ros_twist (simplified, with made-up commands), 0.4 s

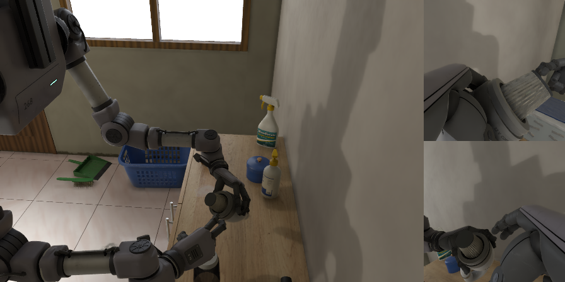R 477 -103 279, 2 88 -47, 89 20 40, 89, tips 15 -5 124, 25 98 125, 5 100 125, -11 40 66, -27 38 59. L 540 13 234, -11 -82 -56, -84 38 -39, 81, tips 8 0 125, 25 -101 126, 5 -92 126, -15 -93 122, -38 -92 108. Base. Camera 548 -713 956, -6 83 -55, 100 7 1

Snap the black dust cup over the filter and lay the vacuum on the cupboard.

right_twist: {linear: {x: 0.030, y: -0.044, z: -0.203}, angular: {x: -0.26, y: 0.54, z: -0.10}}
right_gripper: {position: 0.088}
right_thumb: {thumb_x: 0.000, thumb_y: 0.000, thumb_z: 0.000}
right_index: {index_x: 0.000, index_y: 0.000, index_z: 0.000}
right_middle: {middle_x: 0.000, middle_y: 0.000, middle_z: 0.000}
right_ring: {ring_x: 0.000, ring_y: 0.000, ring_z: 0.000}
right_little: {little_x: 0.000, little_y: 0.000, little_z: 0.000}
left_twist: {linear: {x: 0.000, y: 0.000, z: 0.000}, angular: {x: 0.00, y: 0.00, z: 0.00}}
left_gripper: {position: 0.065}
left_thumb: {thumb_x: 0.000, thumb_y: 0.000, thumb_z: 0.000}
left_index: {index_x: 0.001, index_y: 0.004, index_z: -0.001}
left_middle: {middle_x: 0.000, middle_y: 0.000, middle_z: 0.000}
left_ring: {ring_x: 0.000, ring_y: 0.000, ring_z: 0.000}
left_little: {little_x: 0.000, little_y: 0.000, little_z: 0.000}
cmd_vel: {linear: {x: 0.000, y: 0.000}, angular: {z: 0.000}}
